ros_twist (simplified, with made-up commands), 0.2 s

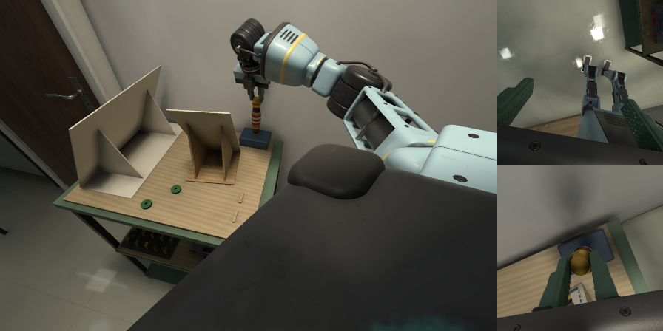R 563 -560 212, 11 -33 -94, -94 -33 0, 25. L 260 239 388, 0 0 -100, 0 -100 0, 110. Base. Head -46 46. Camera 115 -58 555, 49 -50 -71, -72 -70 0

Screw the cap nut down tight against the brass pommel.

right_twist: {linear: {x: -0.001, y: 0.000, z: 0.000}, angular: {x: 0.02, y: 0.01, z: -2.24}}
right_gripper: {position: 0.015}
left_twist: {linear: {x: 0.000, y: 0.000, z: 0.000}, angular: {x: 0.00, y: 0.00, z: 0.00}}
left_gripper: {position: 0.110}
cmd_vel: {linear: {x: 0.000, y: 0.000}, angular: {z: 0.00}}
head: {pan: 0.00, tilt: 0.00}
